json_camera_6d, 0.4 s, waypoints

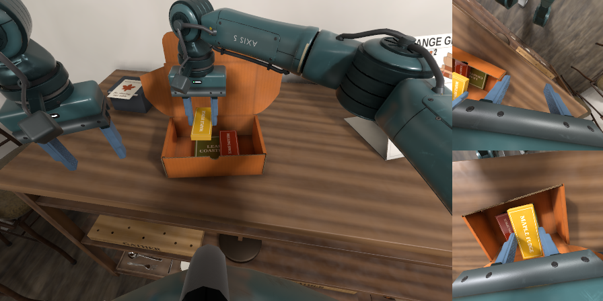R -55 -74 519, 1 71 70, -100 0 1, 44. L -219 9 371, 5 65 76, -96 25 -14, 70. Base. Head -4 45. Camera 444, 0 -71 -71
{"right": {"position": [-0.055, -0.074, 0.519], "rotation": [-0.007, 0.700, -0.714, -1.000, 0.000, 0.010], "gripper": 0.044}, "left": {"position": [-0.219, 0.009, 0.371], "rotation": [0.280, 0.720, -0.634, -0.958, 0.247, -0.142], "gripper": 0.070}, "base": [0.000, 0.000, 0.000], "head": [-0.068, 0.786]}

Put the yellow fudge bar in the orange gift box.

{"right": {"position": [-0.070, -0.072, 0.530], "rotation": [0.056, 0.702, -0.710, -0.998, 0.041, -0.038], "gripper": 0.041}, "left": {"position": [-0.218, 0.009, 0.372], "rotation": [0.283, 0.716, -0.638, -0.957, 0.250, -0.144], "gripper": 0.070}, "base": [0.000, 0.000, 0.000], "head": [-0.074, 0.785]}
